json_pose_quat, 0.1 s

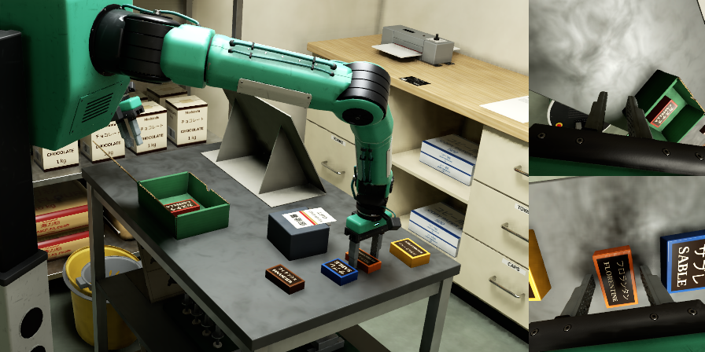R 459 -606 856, 0 0 -100, -90 44 0, 63. L 543 123 967, 1 -37 -93, 1 -93 37, 26. Base. Camera -1038 -996 1763, 83 37 -42, 43 -90 6
{"right": {"position": [0.459, -0.606, 0.856], "rotation": [0.002, -0.528, 0.849, 0.001], "gripper": 0.063}, "left": {"position": [0.543, 0.123, 0.967], "rotation": [0.190, 0.982, 0.006, 0.004], "gripper": 0.026}, "base": [0.000, 0.000, 0.000]}

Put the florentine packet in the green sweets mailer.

{"right": {"rotation": [0.001, -0.524, 0.852, 0.002], "gripper": 0.060}}
